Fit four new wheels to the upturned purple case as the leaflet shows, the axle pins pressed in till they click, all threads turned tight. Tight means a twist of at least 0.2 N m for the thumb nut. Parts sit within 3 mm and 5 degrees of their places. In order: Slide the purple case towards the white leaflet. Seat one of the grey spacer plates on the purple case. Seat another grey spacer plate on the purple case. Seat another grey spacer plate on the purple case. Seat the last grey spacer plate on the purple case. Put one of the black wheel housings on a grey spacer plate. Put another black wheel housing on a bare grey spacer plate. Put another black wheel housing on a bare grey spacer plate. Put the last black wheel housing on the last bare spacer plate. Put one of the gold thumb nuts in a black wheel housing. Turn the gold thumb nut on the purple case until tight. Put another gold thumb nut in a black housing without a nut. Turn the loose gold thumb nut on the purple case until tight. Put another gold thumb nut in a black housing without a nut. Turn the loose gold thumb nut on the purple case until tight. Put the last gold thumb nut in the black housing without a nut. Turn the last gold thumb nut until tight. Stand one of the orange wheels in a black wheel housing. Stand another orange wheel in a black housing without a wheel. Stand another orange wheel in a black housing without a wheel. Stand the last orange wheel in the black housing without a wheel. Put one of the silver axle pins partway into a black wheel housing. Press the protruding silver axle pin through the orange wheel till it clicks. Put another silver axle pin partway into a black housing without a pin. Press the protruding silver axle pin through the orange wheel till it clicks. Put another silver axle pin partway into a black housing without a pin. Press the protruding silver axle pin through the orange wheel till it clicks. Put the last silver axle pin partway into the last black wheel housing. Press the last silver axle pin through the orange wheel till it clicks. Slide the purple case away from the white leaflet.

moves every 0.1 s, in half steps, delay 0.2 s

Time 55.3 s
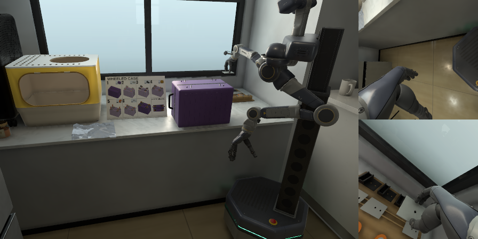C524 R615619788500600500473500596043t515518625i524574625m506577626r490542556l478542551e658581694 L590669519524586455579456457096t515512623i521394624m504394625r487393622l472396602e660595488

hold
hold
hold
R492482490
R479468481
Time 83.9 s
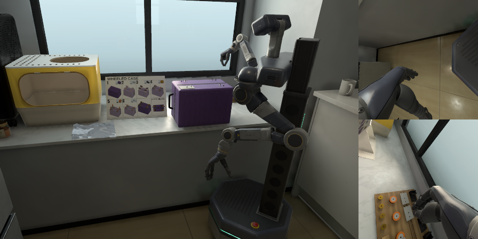C524 R597599750499600500415499552000t515541624i524550625m506550625r490541561l479540555e646600689 L561696512524586455578456457096t515512623i521394624m504394625r487393622l472396602e631622481

R487558534500522500500t501476501i501530501m501527501r500499505
R486574540500528500500t500472500i500524500m500527500r500499503l500500502
R484582544503530499500i499518498m499519499r500500502l500500502
R484584546503532499500r500500501
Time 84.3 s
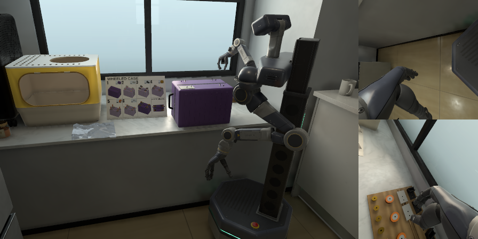C524 R594613758500600500425500567049t515515625i525579626m507579626r490540565l478540558e644606688 L561696512524586455578456457096t515512623i521394624m504394625r487393622l472396602e631622481

R487586546502534501500
R488586544502534501500l501499501
R488588544500532500500
R489588542501532498500
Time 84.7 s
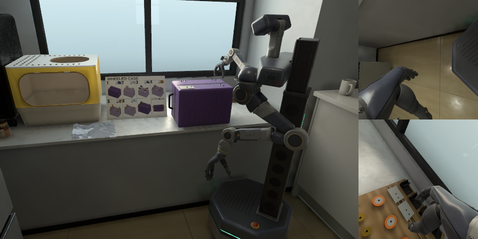C524 R591633769500600500444500583061t515509625i524585625m506585625r490540566l479539559e640613686 L561696512524586455578456457096t515512623i521394624m504394625r487393622l472396602e631622481

R491584539503534499500e480510495
R493580535503532499500e479506497
R495574532502528501500e473500498
R496554523502522501500
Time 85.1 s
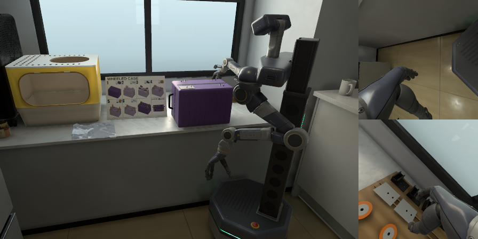C524 R589652777500600500465500594062t515509625i524585625m506585625r490540566l479539559e634615685 L561696512524586455578456457096t515512623i521394624m504394625r487393622l472396602e631622481

R497532512503514499500
R500512504
R500502500
hold
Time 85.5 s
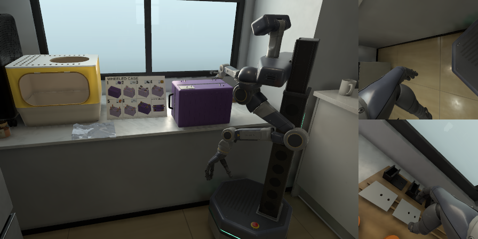C524 R589658780500600500473500596062t515509625i524585625m506585625r490540566l479539559e630614685 L561696512524586455578456457096t515512623i521394624m504394625r487393622l472396602e631622481

hold
R501496498500502500500
hold
hold
R501506498
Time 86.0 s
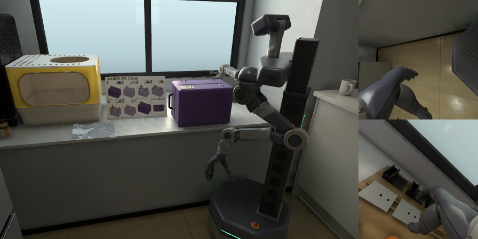C524 R589658780500600500474500596062t515509625i524585625m506585625r490540566l479539559e630614685 L561696512524586455578456457096t515512623i521394624m504394625r487393622l472396602e631622481

R501516498
R499526497
R501530498
R501530498
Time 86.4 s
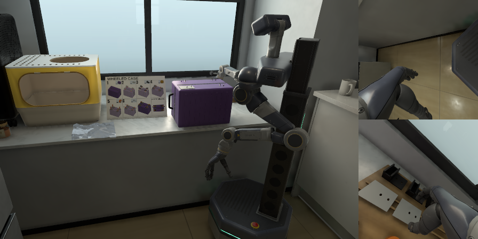C524 R589661780500600500474500597062t515509625i524585625m506585625r490540566l479539559e630615685 L561696512524586455578456457096t515512623i521394624m504394625r487393622l472396602e631622481

R499526497
R499518497
R501510498
hold
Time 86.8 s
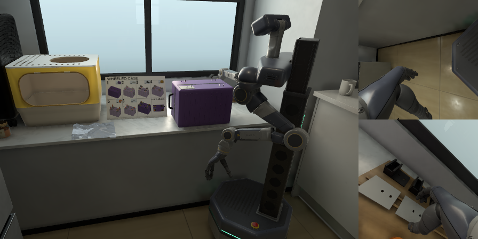C524 R589667780500600500474500597062t515509625i524585625m506585625r490540566l479539559e629616684 L561696512524586455578456457096t515512623i521394624m504394625r487393622l472396602e631622481

hold
hold
R501498498
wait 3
Rt500504500i500494500m500495500
R499496497
Ri500495500m500495500
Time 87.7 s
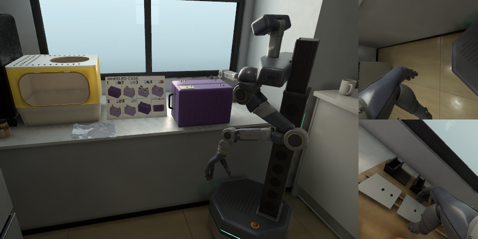C524 R589669780500600500474500597061t515509625i524585625m506585625r490540566l479539559e629616684 L561696512524586455578456457096t515512623i521394624m504394625r487393622l472396602e631622481

R499498497t500504500i500495500m500495500
Ri500495500m500495500
Rt500499500i500495500m500495500
Ri500495500m500494500
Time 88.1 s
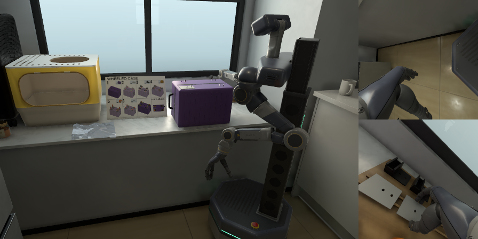C524 R589668780500600500474500597050t515513625i524578625m506579626r490540566l479539559e628616684 L561696512524586455578456457096t515512623i521394624m504394625r487393622l472396602e631622481

Ri500495500
Ri500495500m500494499
Ri500495500m500494499
Ri500495500m500494500
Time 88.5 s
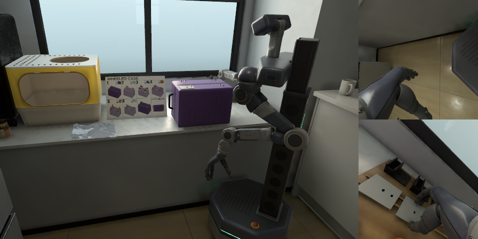C524 R589668780500600501474499597047t515511625i524572625m506574626r490540566l479539559e628616684 L561696512524586455578456457096t515512623i521394624m504394625r487393622l472396602e631622481

Rt500504500i499500500m500499500
Rt500508499i499499499m500499499r500500499l500500499
Rt501513499i499498499m500497498r500500497l500500497
Rt501513498i500496499l501500497
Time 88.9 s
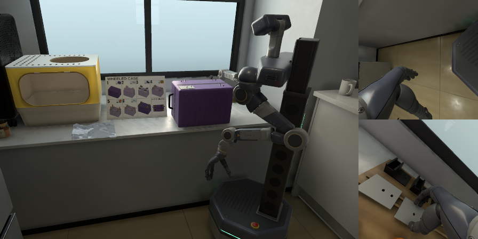C524 R589668780500600500474500597043t515511625i523568625m506571625r490540566l479539559e628616684 L561696512524586455578456457096t515512623i521394624m504394625r487393622l472396602e631622481

Rr500500497
Rr500500497l501501498
R501498498l500500498
Rr500500497l500500498
R501496498r500500497l500500498
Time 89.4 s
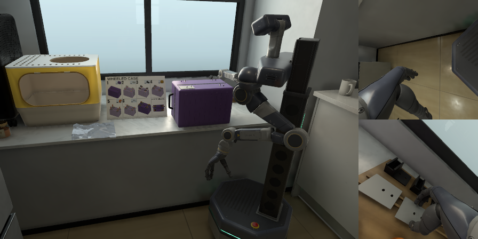C524 R589668780500600500474500597043t514512624i524569625m507572625r490540561l479540555e628616684 L561696512524586455578456457096t515512623i521394624m504394625r487393622l472396602e631622481

hold
R501494498r500501498l500501498
R501492498
R501490498
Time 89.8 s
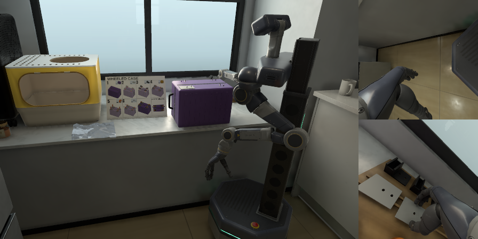C524 R589668780500600500474500597043t514513624i524569625m507572625r491540558l479540553e629616684 L561696512524586455578456457096t515512623i521394624m504394625r487393622l472396602e631622481

R499482497r499501499l500501499
R499470497
R501464498
R501464498r500501499
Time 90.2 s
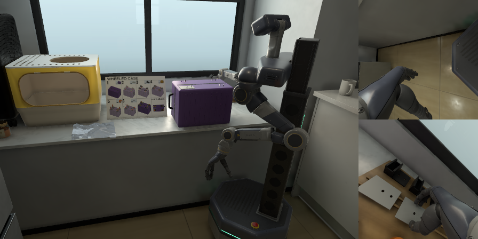C524 R589665780500600500474500597043t514513624i524569625m507572625r490541557l478541551e629616684 L561696512524586455578456457096t515512623i521394624m504394625r487393622l472396602e631622481

R501474498
hold
hold
R499498497
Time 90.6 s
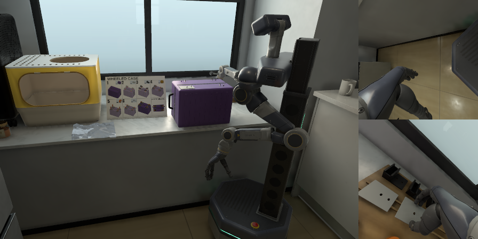C524 R589660780500600500474500597043t514513624i524569625m507572625r490542556l478541551e630615685 L561696512524586455578456457096t515512623i521394624m504394625r487393622l472396602e631622481

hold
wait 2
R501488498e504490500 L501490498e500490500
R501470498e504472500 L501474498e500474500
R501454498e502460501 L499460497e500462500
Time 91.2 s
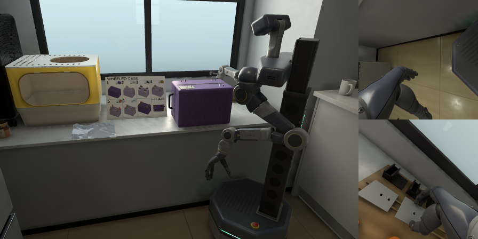C524 R589658780500600500474500597043t514513624i524569625m507572625r490542556l478541551e630614685 L561695513524586455578456457096t515512623i521394624m504394625r487393622l472396602e631621481

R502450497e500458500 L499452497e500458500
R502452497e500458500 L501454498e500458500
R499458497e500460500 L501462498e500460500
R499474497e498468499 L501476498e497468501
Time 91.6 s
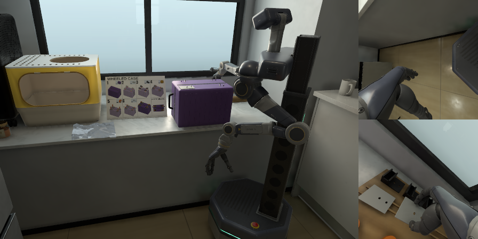C524 R589649780500600500474500597043t514513624i524569625m507572625r490542556l478541551e630605685 L561686512524586455578456457096t515512623i521394624m504394625r487393622l472396602e631612481

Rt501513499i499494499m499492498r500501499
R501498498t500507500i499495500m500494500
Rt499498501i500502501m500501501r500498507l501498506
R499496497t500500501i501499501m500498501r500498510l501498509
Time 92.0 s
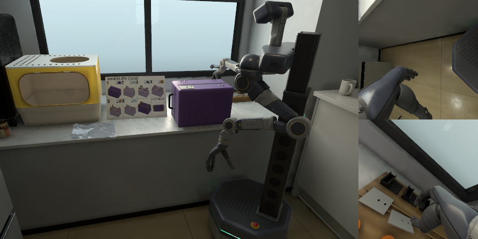C524 R589647780500600500474500597022t515526623i523563624m506564624r490543556l478541551e630601685 L561683512524586455578456457096t515512623i521394624m504394625r487393622l472396602e631608481

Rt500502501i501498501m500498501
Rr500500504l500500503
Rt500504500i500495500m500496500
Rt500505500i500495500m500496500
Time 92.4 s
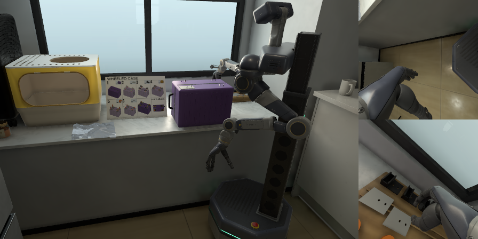C524 R589646780500600500474500597019t515528624i524561626m506562625r490540566l479539560e630601685 L561683512524586455578456457096t515512623i521394624m504394625r487393622l472396602e631608481

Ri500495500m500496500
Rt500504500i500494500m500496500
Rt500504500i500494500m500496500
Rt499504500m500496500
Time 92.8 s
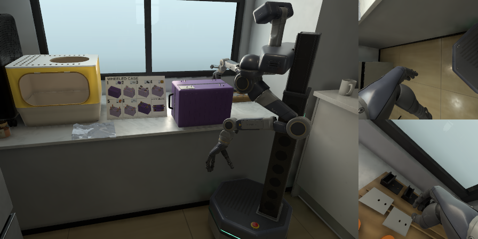C524 R589646780500600500474500597009t516532624i524555626m506557625r490540566l479539560e630601685 L561683512524586455578456457096t515512623i521394624m504394625r487393622l472396602e631608481

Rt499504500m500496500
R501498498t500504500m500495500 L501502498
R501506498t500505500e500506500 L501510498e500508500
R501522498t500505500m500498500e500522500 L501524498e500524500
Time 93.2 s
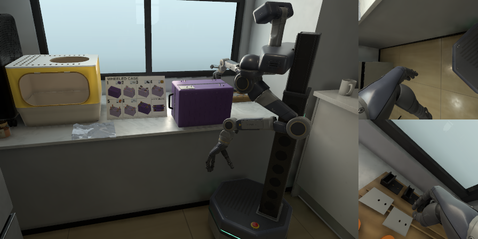C524 R589646780500600500474500597000t515537624i524551626m506552625r490540566l479539560e630601685 L561683512524586455578456457096t515512623i521394624m504394625r487393622l472396602e631608481

R501538498t500505500e500538500 L501538498e500540500
R499546497t500503499i499498499m500498499e498546499 L499548497e499546502
R499544497t501507497i499496498m500496498r500500498l500500498e498544499 L499548497e499546502
R501536498t500504498i499497499m500498499r500500497l500500497e500542500 L501540498e500542500
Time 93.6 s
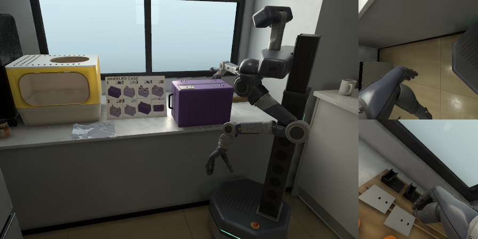C524 R589654780500600500474500597000t515541625i524551626m506551625r490540566l479539560e630608685 L561691512524586455578456457096t515512623i521394624m504394625r487393622l472396602e631616481

R501522498m500498499r500500497e502532501 L501524498e501532498
Rr500500497l500500498e500512500 L501508498e498514499
Rr500501498l500501498
Rr500501498
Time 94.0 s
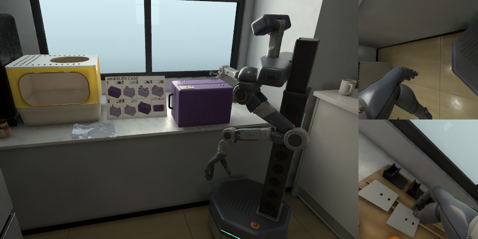C524 R589660780500600500474500597000t515541624i524550625m507550625r490540562l479539557e630615685 L561696512524586455578456457096t515512623i521394624m504394625r487393622l472396602e631622481

hold
hold
R500500496t500502500i500501500m499500500
R501502494t500489502i502511502m501513502r500500502l501500501
R501506491t500473501i501529502m501527502r500500503l501499503
